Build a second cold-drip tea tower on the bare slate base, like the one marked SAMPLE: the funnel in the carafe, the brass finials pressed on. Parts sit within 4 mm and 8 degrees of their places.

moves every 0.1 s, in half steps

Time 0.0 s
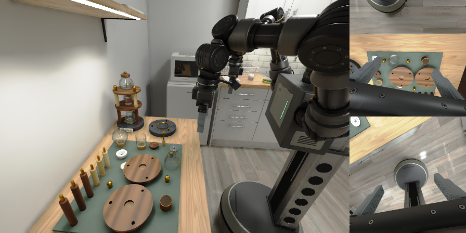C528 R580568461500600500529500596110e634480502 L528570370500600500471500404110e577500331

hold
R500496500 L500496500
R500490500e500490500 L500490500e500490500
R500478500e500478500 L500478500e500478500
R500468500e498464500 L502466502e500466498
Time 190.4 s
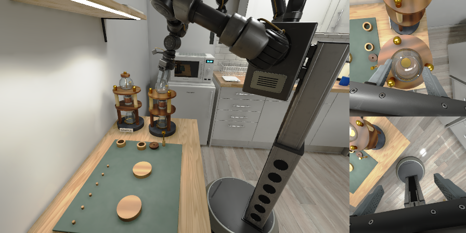C528 R560512499500600500561500579110e625424518 L483564480473596512540500592067e494472418

L500456498500502500500e511468487
L497428486500508500500
L493412468500516500500
L487418439500524500500
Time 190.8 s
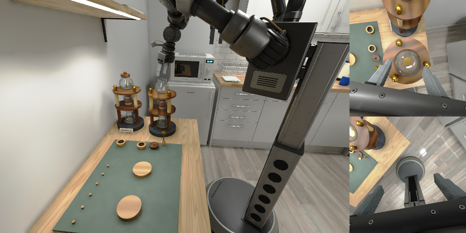C528 R561512499500600500561500579110e625424518 L482552478473595513544500590067e496465412

L481438415500532500500
L476472398500538500500
L472502394500540500500e488516369
L472534398500538498500e486536379
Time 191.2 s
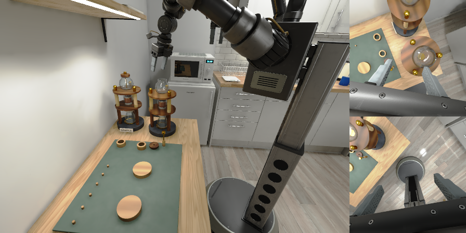C528 R561512499500600500561500579110e625424518 L478545461477595519564500577067e494463388

L473554408500538498500
L476574422498538500500e480576405
L475586432498540500500e481586417
L473596444500540500500
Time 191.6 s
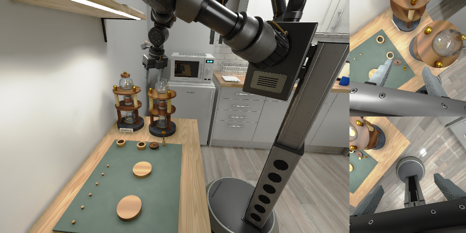C528 R561512499500600500561500579110e625424518 L473557445483596524581500558067e491476369

L472602454500540500500e486588449
L475606464500540502500e487586463
L476608472500540500500
L478608478500538500500
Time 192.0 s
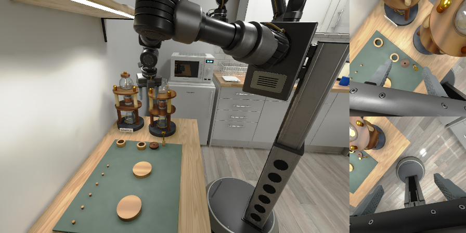C528 R560512499500600500561500579110e625424518 L468578437490596528594500535067e489492361

L478610482500538500500
L483610483500540502500e490566505
L487612485502540502500
L497612486502540500500
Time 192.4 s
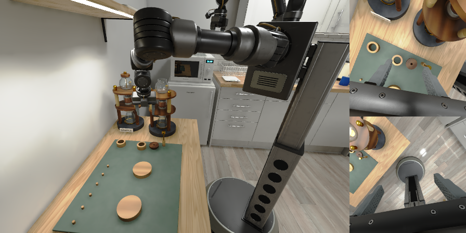C528 R561512499500600500561500579110e625423518 L465599433497596529600500509067e487504362

L505614486500540500500
L517612489500540500500e494562525
L527608492500538502500e498564520
L540604495500534502500
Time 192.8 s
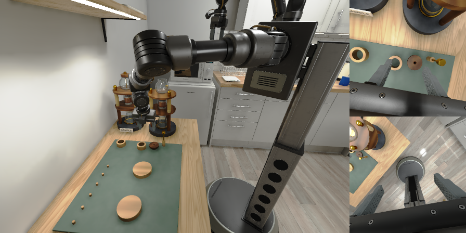C528 R560512499500600500561500579110e625424518 L467621431505596529599499483067e486516367

L542596497500528502500
L538576497500518500500
L530554500
L516528501
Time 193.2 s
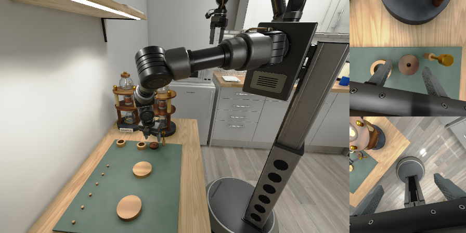C528 R560512499500600500561500579110e625424518 L474636431509596528595500470067e486525371

hold
hold
hold
L502512500
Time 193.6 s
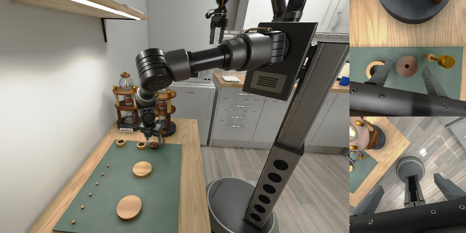C528 R561512499500600500561500579110e625424518 L475638431509596528595500470067e486526371

L502524498502500500500
L502534498
L500532498
L500526500
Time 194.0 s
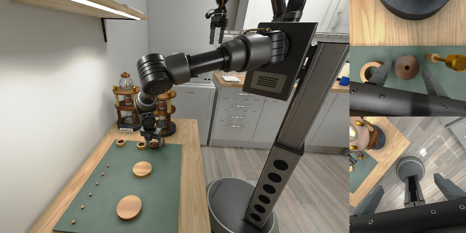C528 R560512499500600500561500579110e625424518 L475644430509595529595500470067e486530372

L500518502500500500485
L500510502
L500506500
hold
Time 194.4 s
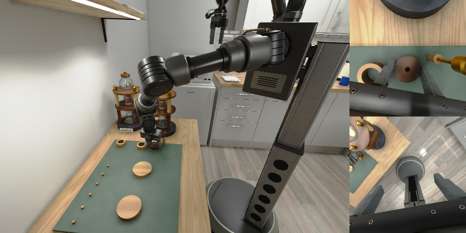C528 R561512499500600500561500579110e625424518 L475646431509595529595500470055e486532373

hold
hold
L500498500500500500495
L502480500
L500454500
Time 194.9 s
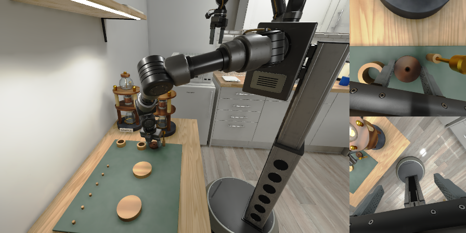C528 R560512499500600500561500579110e625424518 L475644430509595529595500470054e486531373

L500420500
L500394502
L502382502
L502380500e503428464
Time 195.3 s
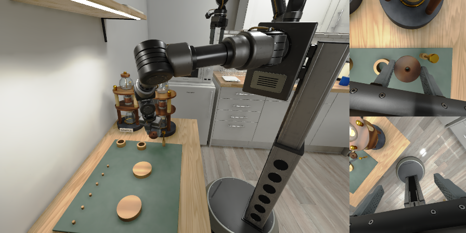C528 R561512499500600500561500579110e625424518 L475624430509595529595500470054e486520366

L500382502498494500500e504432470
L499384508498486500500e506436473
L501386518500476498500
L502388526500468498500
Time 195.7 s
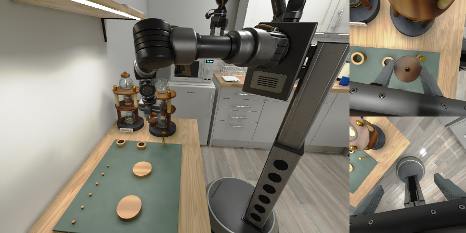C528 R560512499500600500561500579110e625424518 L475602432506595529598500481054e487508360

L503390536500462498500
L501392544500460500500
L502392550500460500500
L502394554500462500500e497438536
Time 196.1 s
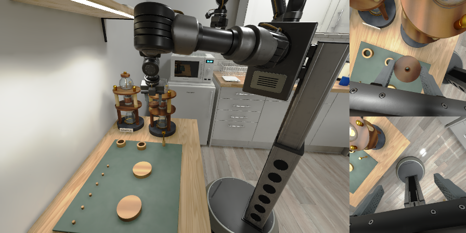C528 R560512499500600500561500579110e625424518 L476581441498595530600500507054e488499361

L504396554498462500500
L507398558498462500500
L511404563500460500500
L514414573500460500500
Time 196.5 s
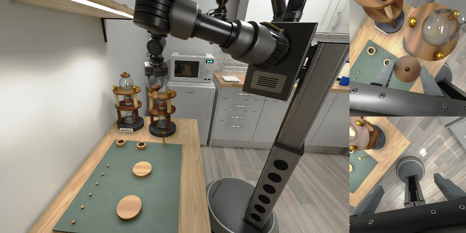C528 R561512499500600500561500579110e625424518 L477564450491595528596500529054e487487371

L517430587500460500500
L520448599500460498500
L524472604500462500500
L524492602500468500500e509476618
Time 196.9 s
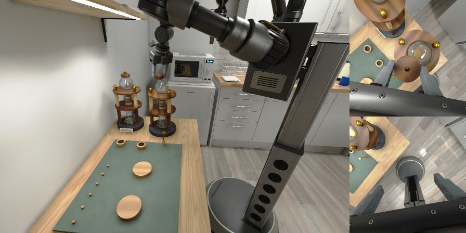C528 R560512499500600500561500579110e625424518 L481554470484596525584500555054e487479390

L521506583500478500500e510488598
L515510559e507498564
L508508529e505502532
L503504510
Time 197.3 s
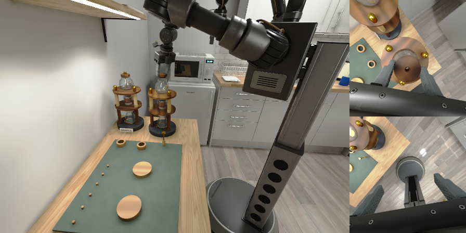C528 R561512499500600500561500579110e625424518 L483555481482596523580500561054e489477405

hold
hold
hold
hold
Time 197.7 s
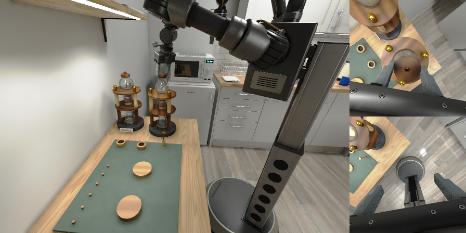C528 R561512499500600500561500579110e625424518 L483555481482596524580500560054e489477405

hold
hold
hold
L500508500500498500500
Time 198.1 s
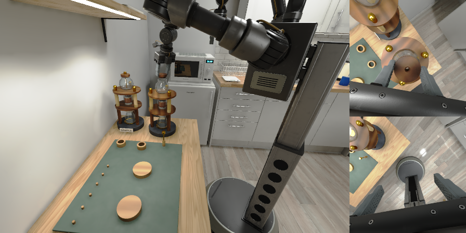C528 R560512499500600500561500579110e625424518 L483555481482596524580500560054e489477405

L500518502
L500522502
L500518500
L502516500
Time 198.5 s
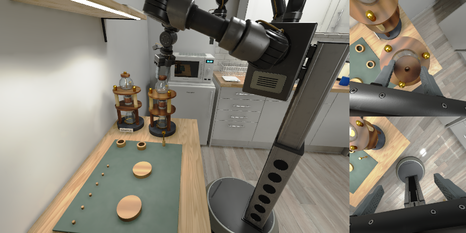C528 R560512499500600500561500579110e625424518 L483559481482596523579500561054e488479406

L502514498
hold
L500502500
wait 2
L500500500500500500514
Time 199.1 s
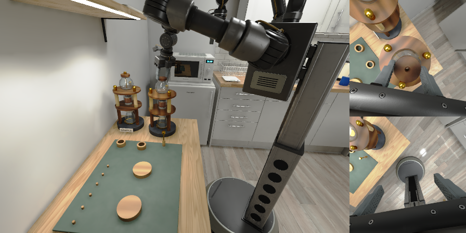C528 R561512499500600500561500579110e625424518 L483560481482596523579500561054e488480406

hold
hold
L500496500
L500480500
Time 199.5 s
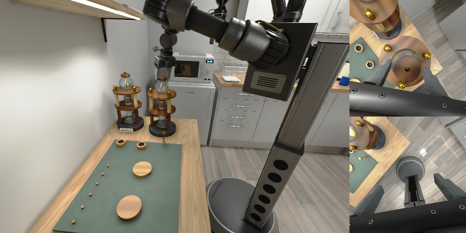C528 R560512499500600500561500579110e625424518 L483560481482596523579500561068e488480406

L502462494
L500450472500496502500e508464469
L497454442500492500470e512454445
L493474412500486500500e506466421
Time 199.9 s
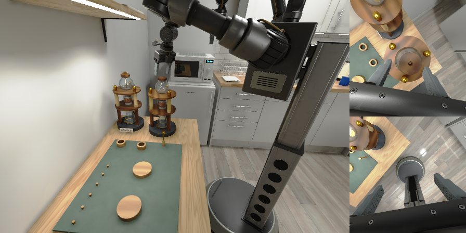C528 R560512499500600500561500579110e625424518 L483552476481595523578500563064e489474401

L494502394500482500500e499494408
L493534390500480500500e491522410
L494560398500480500500e490538421
L497580412500478498500
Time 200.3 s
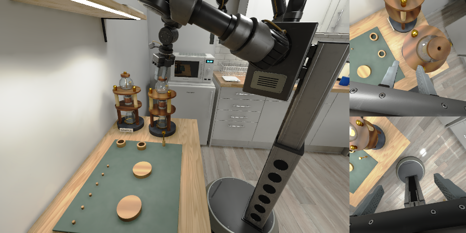C528 R561512498500600500561500579110e625424518 L482557456478595521569500572038e489476384

L500592426498478498500
L505602439498480500500
L508608449500480500500
L511612459500480500500e485564493
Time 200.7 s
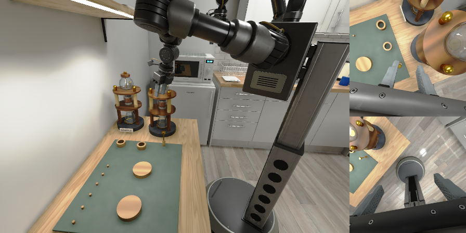C528 R561512499500600500561500579110e625424518 L482573445476596518560500580038e486488377

L513614463500478500500
L516614471500480500500
L518616474500480500500
L517614481500482500500
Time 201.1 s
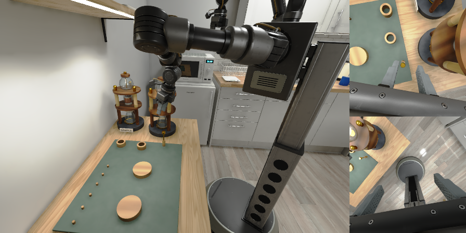C528 R560512499500600500561500579110e625424518 L485598437474596514547500588038e483502378

L517608485500482500500e492572523
L513588489e497558516
L509562493500494502500e497540512
L504532496
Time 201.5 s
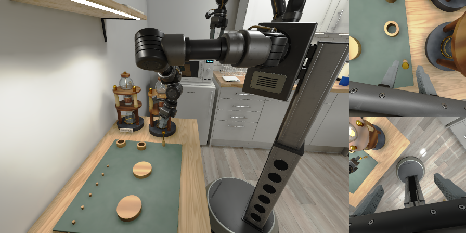C528 R560512499500600500561500579110e625424518 L487615435473596511539500592038e483514381

L504512498
hold
hold
hold
hold
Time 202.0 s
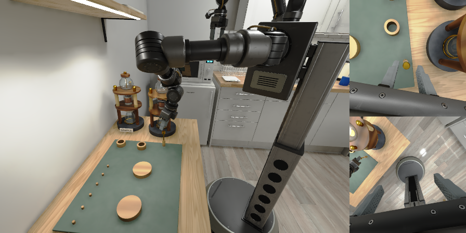C528 R561512499500600500561500579110e625424518 L488617435472595512539500592038e483515382

L500512500
L500526500
L500534500500500498500
L500532500
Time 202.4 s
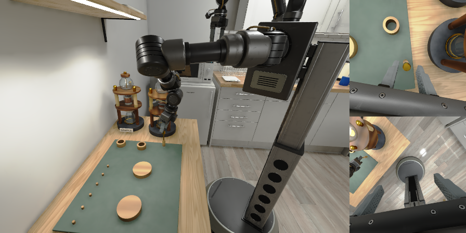C528 R561512499500600500561500579110e625424518 L488622435473596511539500592038e483518382

L498526500
L500520500500500500474
L500512500
hold
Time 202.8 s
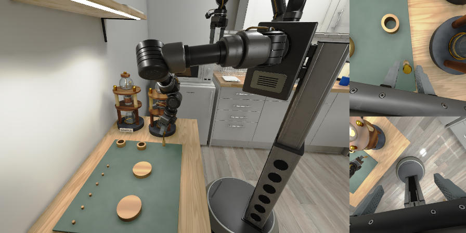C528 R560512499500600500561500579110e625424518 L488625435473596511539500592027e483521382

L502502500
hold
hold
L500498500
L500482500500500500492
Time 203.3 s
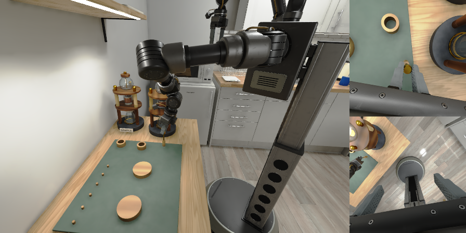C528 R560512499500600500561500579110e625424518 L488625435473596511539500592018e483521382

L500458500
L500426500e495446492
L500402500e497430492
L500386500e499418492
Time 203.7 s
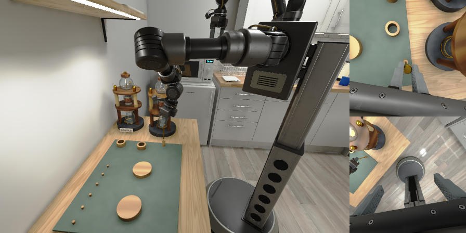C528 R560512499500600500561500579110e625423518 L488611435473596512539500592018e483512380

L502384500e503418490
L500382502500502500500e509414485
L498382504
L493384513500508500500
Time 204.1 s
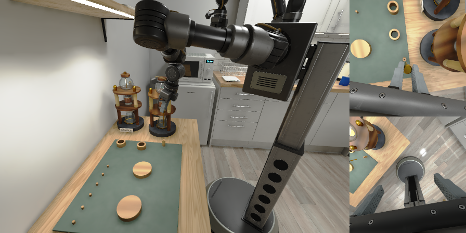C528 R560512499500600500561500579110e625424518 L488588435473595513540499591018e484497377

L488384525498512500500
L483392537498518500500
L480396548500518500500
L478400552500520500500e517436511
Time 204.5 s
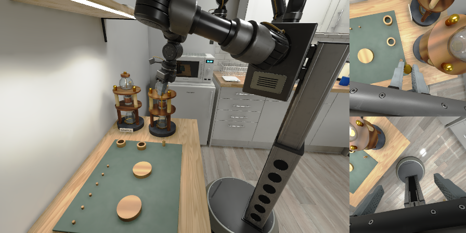C528 R561512499500600500561500579110e625424518 L484568442475596515550500587018e487484376

L478400552500518500500e524420518
L482396552500520500500e528418520
L490396549500518500500e528430520
L496396552500520500500e526442524
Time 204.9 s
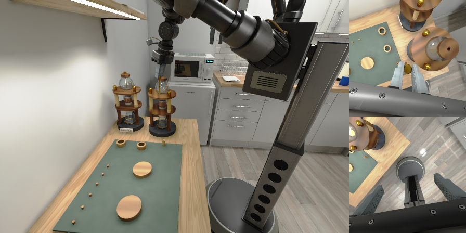C528 R560512499500600500561500579110e625424518 L481551451477596518560500580018e492470380

L501400558500518502500e531436534
L502412572500518500500e534432549
L505426584500518500500e531442564
L508452596500518500500e522464580
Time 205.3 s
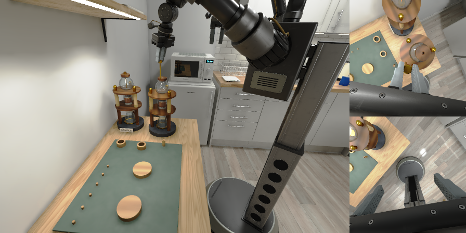C528 R561512499500600500561500579110e625424518 L482532466479596520570500571018e498458389

L510478600502516502500e515484585
L507500584500510500500
L505508558502506500500
L502508528
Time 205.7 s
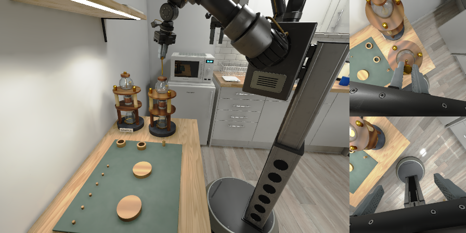C528 R561512499500600500561500579110e625424518 L483532481481596522575500567018e500456403

L501504508
hold
hold
hold
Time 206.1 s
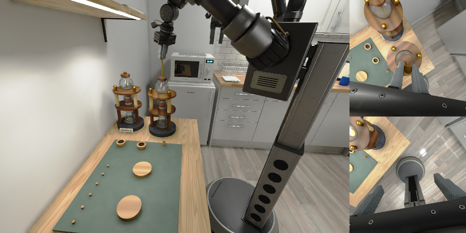C528 R561512499500600500561500579110e625424518 L483532481481595523575499566018e500457404

L500510502498500500500
L500518500
L500520500
L502516500
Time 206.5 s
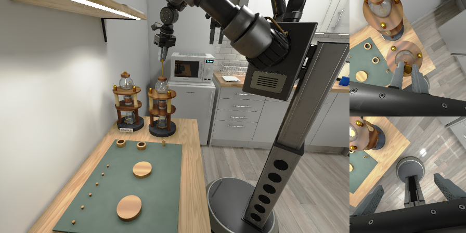C528 R561512499500600500561500579110e625424518 L483535481481596522575500566018e499458405

L502516500
L502522500
L500534500
L500546500
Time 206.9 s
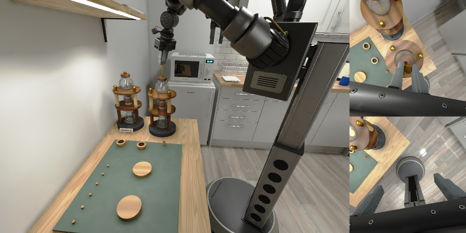C528 R561512499500600500561500579110e625424518 L483540481480596522575500566018e497460405

L500556498
L500560498
L500560500
L502558500e487528511
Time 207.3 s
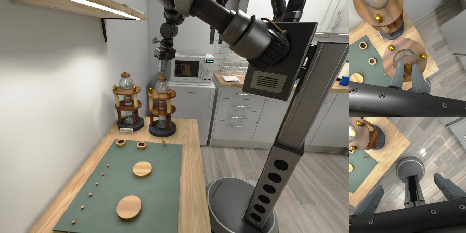C528 R560512499500600500561500579110e625424518 L483551481481596522575500567018e494467407

L502546500
L502532500
L502516500
hold
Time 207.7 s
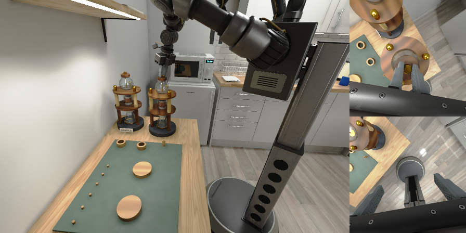C528 R561512499500600500561500579110e625424518 L483557481480596522575500566018e493470408

hold
hold
L500500500500500500513
hold
hold
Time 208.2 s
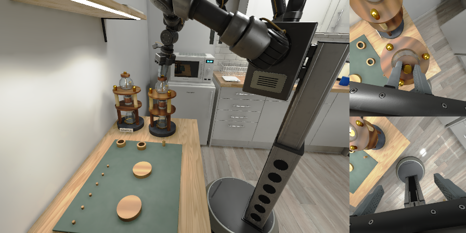C528 R561512499500600500561500579110e625424518 L483557481480596522575500566031e492470408

L500496500
L500480500
L500460498
L497436484
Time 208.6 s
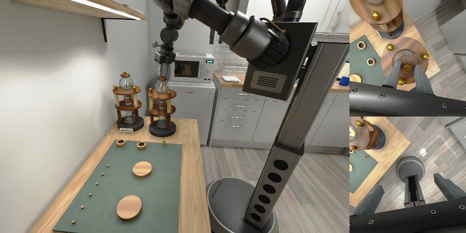C528 R560512499500600500561500579110e625424518 L483554481480596522575500566031e493468407

L491424467
L485426439
L479440417500500500539e511472413
L476464402e506486401
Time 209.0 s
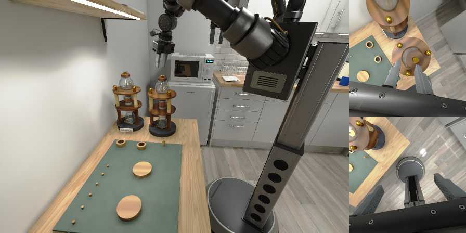C528 R561512499500600500561500579110e625424518 L481541471480595522575500566031e495462395

L474482396
L474498398
L476504404
L482506425
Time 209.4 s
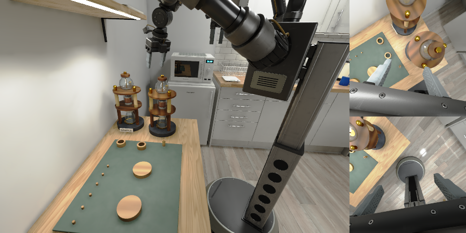C528 R560512499500600500561500579110e625424518 L476539451480595523575500566070e496464376

L488506447
L494502474
L499500490
hold
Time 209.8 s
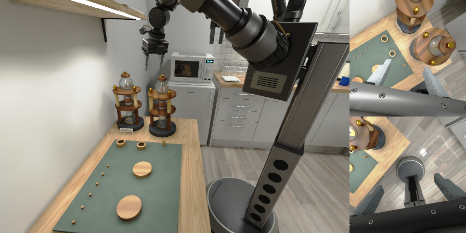C528 R560512499500600500561500579110e625424518 L474539444480595522575500566070e496466369

hold
hold
L500500500
hold
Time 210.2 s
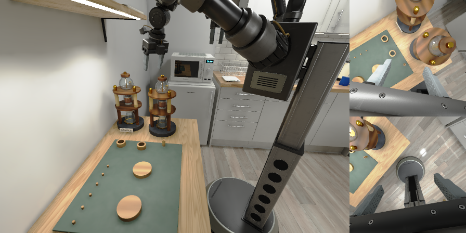C528 R560512499500600500561500579110e625424518 L474539444480596522575500566070e496466369

hold
hold
hold
hold
